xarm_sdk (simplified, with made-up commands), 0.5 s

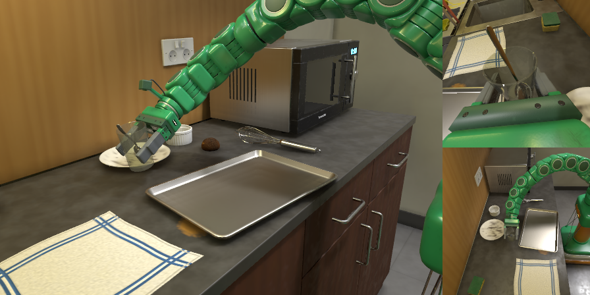R 721 450 95, 2 84 -54, 100 -2 1, 67. Camera 68 906 374, 61 -72 -33, -77 -64 -2
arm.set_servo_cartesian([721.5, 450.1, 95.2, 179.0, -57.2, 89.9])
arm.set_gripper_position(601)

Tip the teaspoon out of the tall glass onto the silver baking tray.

arm.set_servo_cartesian([658.6, 365.6, 92.8, 179.6, -41.1, 101.7])
arm.set_gripper_position(514)
